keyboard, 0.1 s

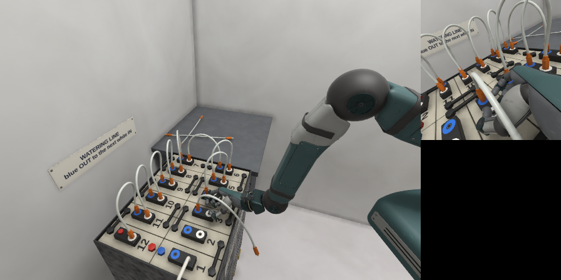R -18 580 455, -81 50 -29, -30 6 95, 16, tips 17 25 106, 17 69 108, 7 44 74. Base. Camera 1479, 0 54 84, 100 1 0

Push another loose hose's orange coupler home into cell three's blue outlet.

> d18 r2 s13 k3 e1 l1
